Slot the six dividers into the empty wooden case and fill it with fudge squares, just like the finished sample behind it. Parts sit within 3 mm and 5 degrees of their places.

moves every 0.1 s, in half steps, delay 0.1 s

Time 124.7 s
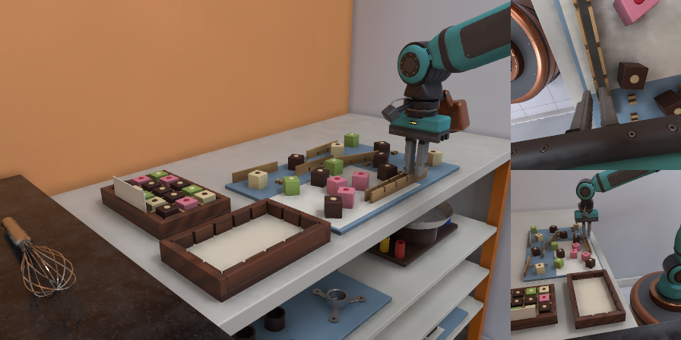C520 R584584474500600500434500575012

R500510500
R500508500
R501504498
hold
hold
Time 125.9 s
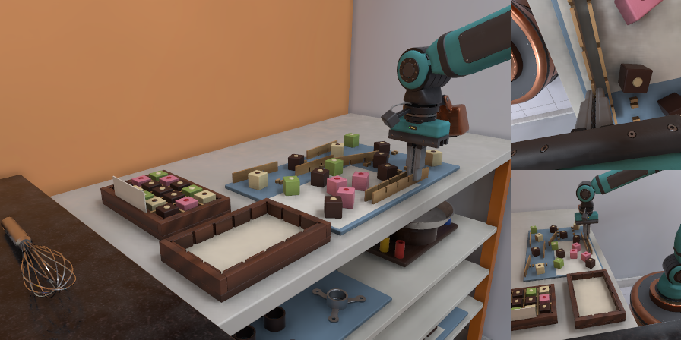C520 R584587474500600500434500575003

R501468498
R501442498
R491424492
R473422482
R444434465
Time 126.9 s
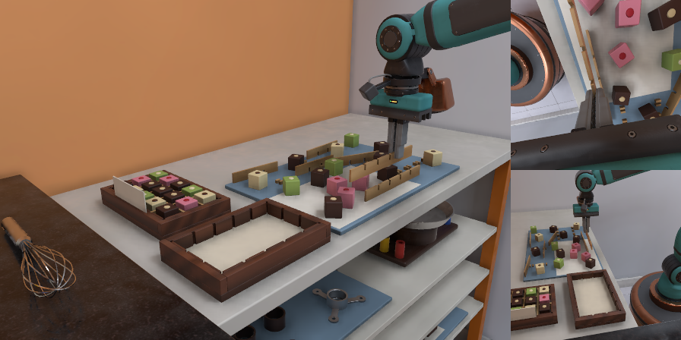C520 R568571464500600500434500575003

R375498420
R376498418
R376498418
R375498420
R375498420
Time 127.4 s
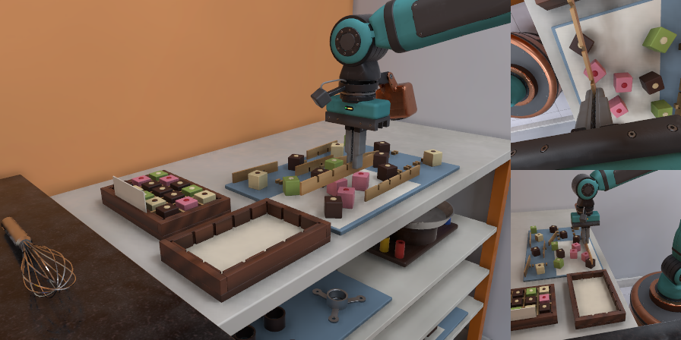C520 R543571449500600500433500574003

R377500421
R375500420499498502500
R376500418
R378506419
R385516423
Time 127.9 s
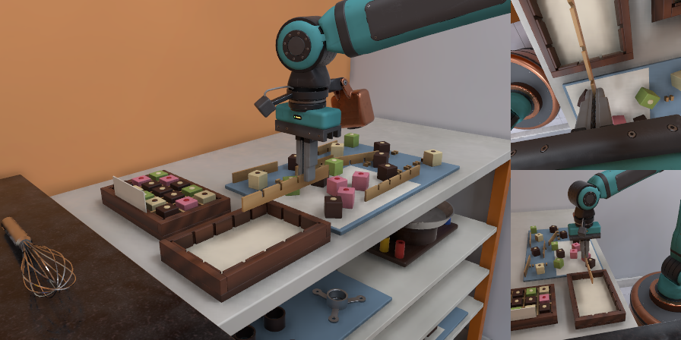C520 R519571434500600500433500574003

R401528435
R430540454
R458538473
R480526486
hold
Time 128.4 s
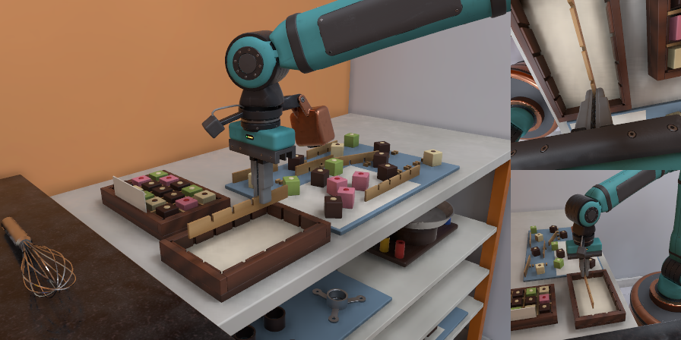C520 R501576423500600500432500574003

R499502497
hold
hold
hold
hold
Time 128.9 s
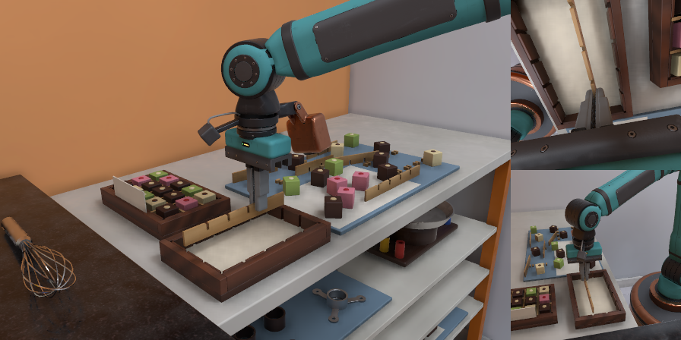C520 R499578422500600500432500574003

hold
R504496500
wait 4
R502504501
R502512501500498500500
R502518501
R501518498
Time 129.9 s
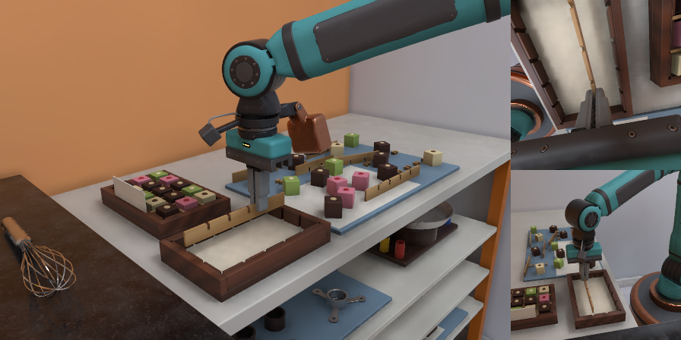C520 R500579423500600500432500574003

R503512499
hold
R503500499
hold
hold
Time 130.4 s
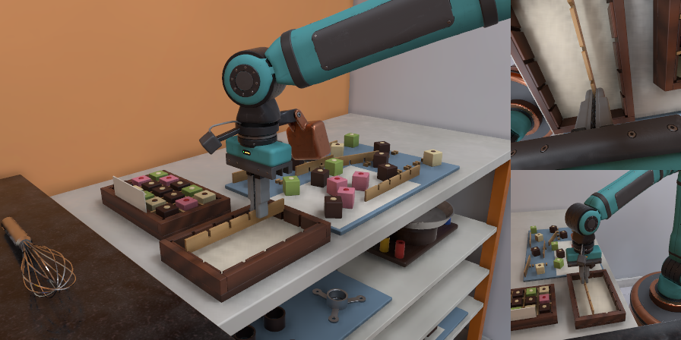C520 R500581423500600500432500573003

R501508498
R501518498
R503526499
R503526499
R503518499500502500500
hold
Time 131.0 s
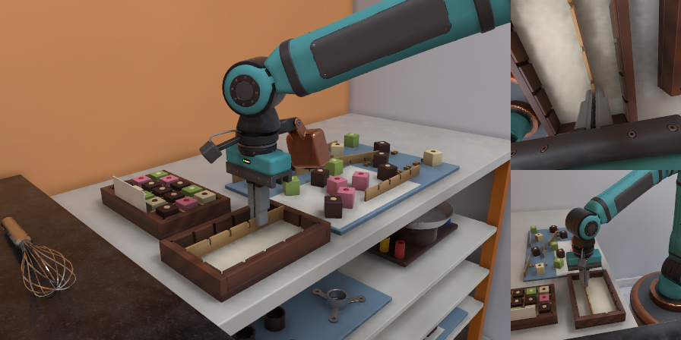C520 R500586423500600500432500573003

hold
hold
R503500499500500500513
hold
hold
hold
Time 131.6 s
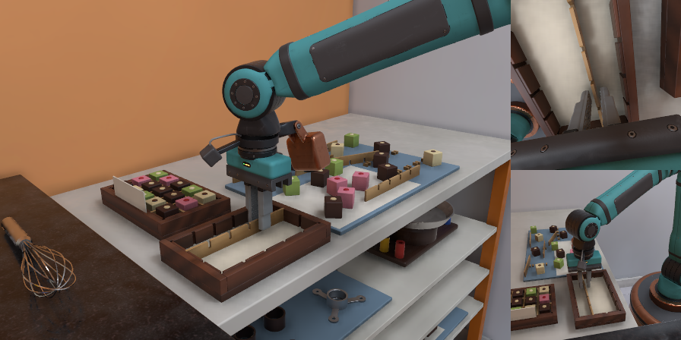C520 R500587423500600500432500574016

R503492499
R503474499
R504450500
R514428508
R531420518
R561432538
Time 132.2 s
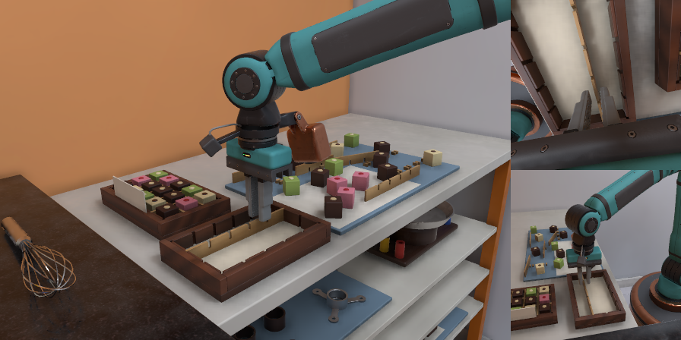C520 R500581423500600500432500574016

R589448557
R612470570
R621484578
R625494580
R625496580
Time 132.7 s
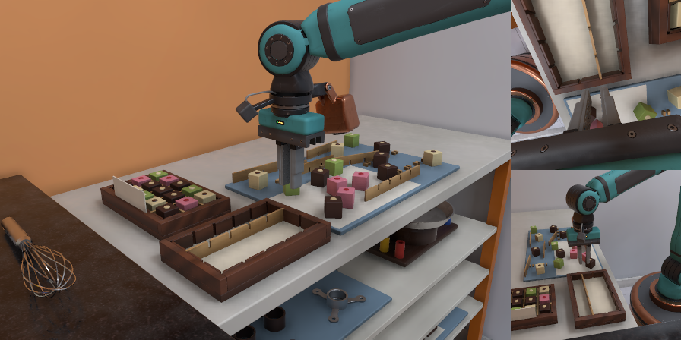C520 R516572433500600499432500574016

R626498581
R626498581
R626500581
R625498583
R625500583
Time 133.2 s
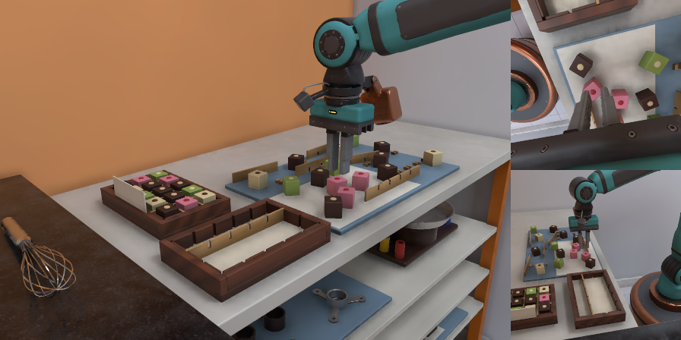C520 R540571449499600499432500574016

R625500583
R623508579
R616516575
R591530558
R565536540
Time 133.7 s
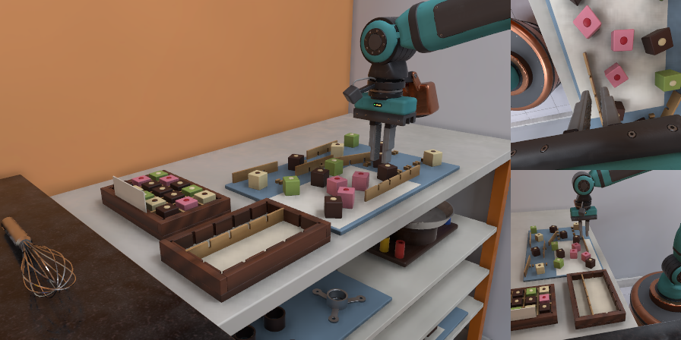C520 R564573464499600499432500574016

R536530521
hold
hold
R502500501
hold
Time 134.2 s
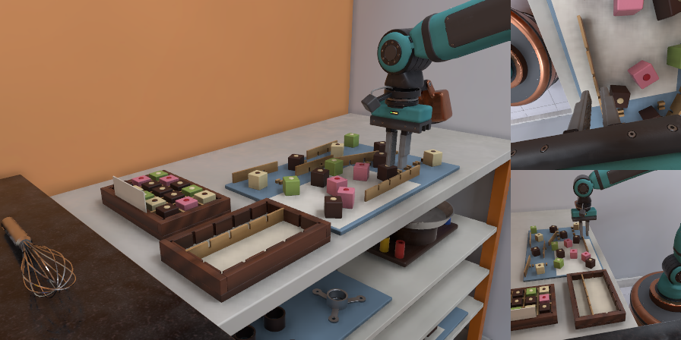C520 R572578470500600500432500574016

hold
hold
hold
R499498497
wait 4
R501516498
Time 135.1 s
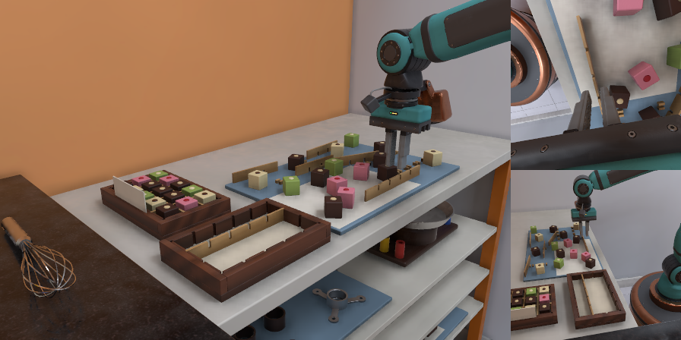C520 R572578470500600500432500574016

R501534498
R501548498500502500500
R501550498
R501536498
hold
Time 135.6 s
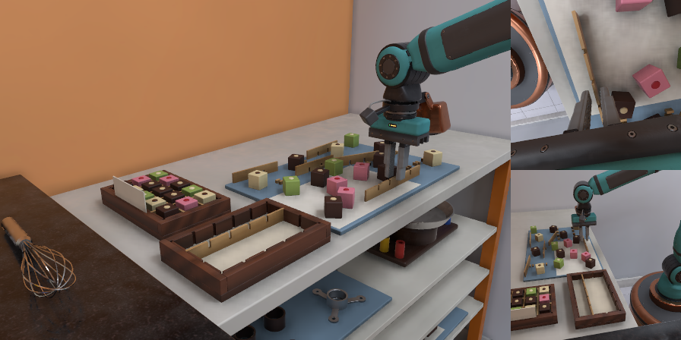C520 R572585470500600500433500574016

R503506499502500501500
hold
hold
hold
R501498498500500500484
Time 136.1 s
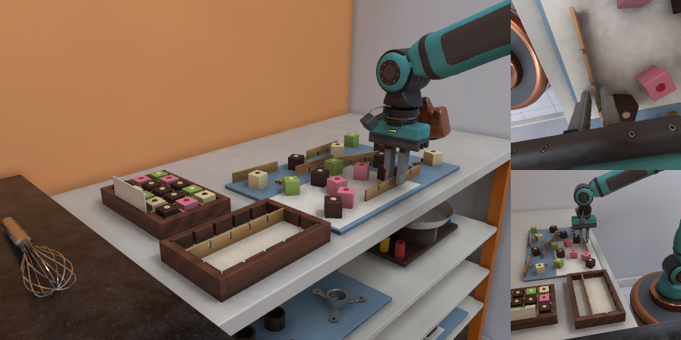C520 R572587470500600500433500574016

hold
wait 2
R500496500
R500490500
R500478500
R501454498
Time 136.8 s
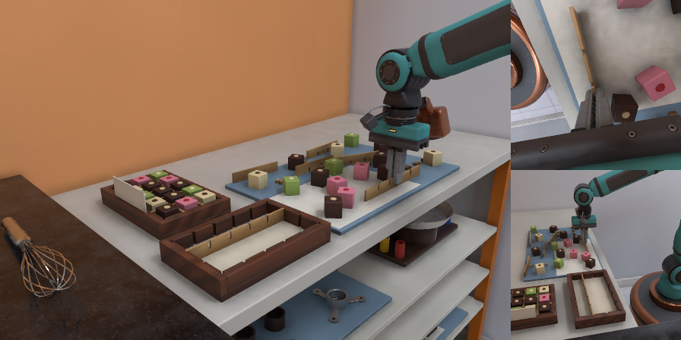C520 R572587470500600500433500574003

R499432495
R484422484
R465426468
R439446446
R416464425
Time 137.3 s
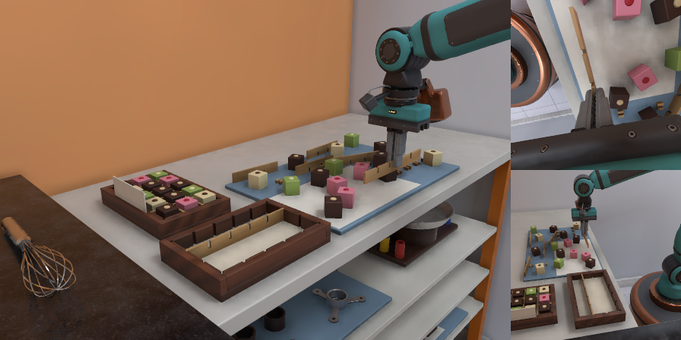C520 R570575468500600500433500574003

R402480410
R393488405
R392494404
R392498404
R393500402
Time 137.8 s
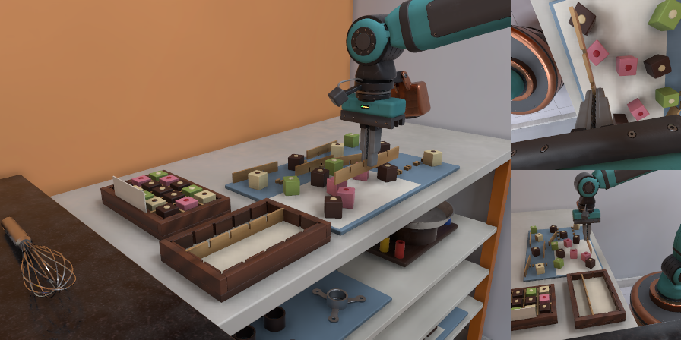C520 R552571453500600501433500574003

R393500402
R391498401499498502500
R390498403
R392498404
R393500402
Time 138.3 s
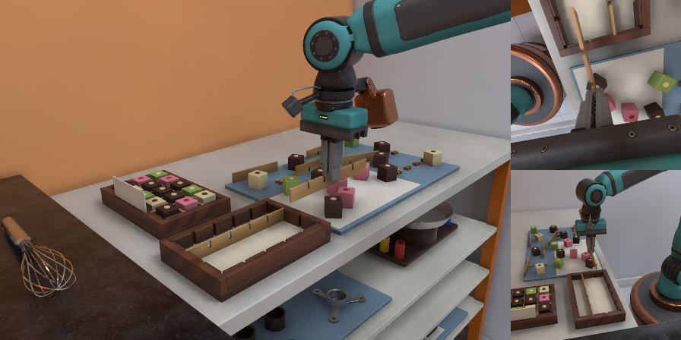C520 R530571434500600501433500574003

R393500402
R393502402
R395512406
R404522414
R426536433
